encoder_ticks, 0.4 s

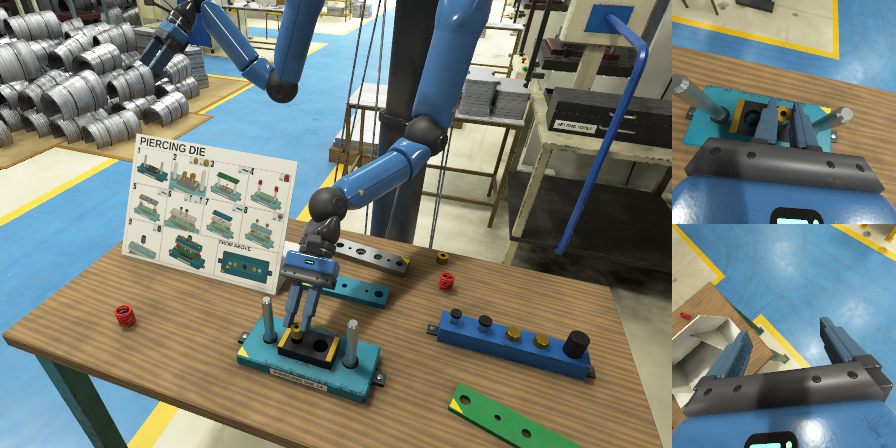R joints 59 10 132 32 -103 152, 403 -530 366, 70 -16 -70, -23 -97 0, 94. L joints -4 6 81 -31 -44 -139, 629 254 96, 71 30 -64, 39 -92 0, 21. Torso joints 845. Base. Camera 960 608 650, -63 -52 -57, -65 76 3
2720,2156,3546,2414,874,3782,94,2000,2120,2966,1701,1544,467,21,845,0,0,2048

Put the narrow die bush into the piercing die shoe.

2720,2156,3546,2414,874,3782,94,1998,2123,2945,1690,1555,482,0,845,0,0,2048
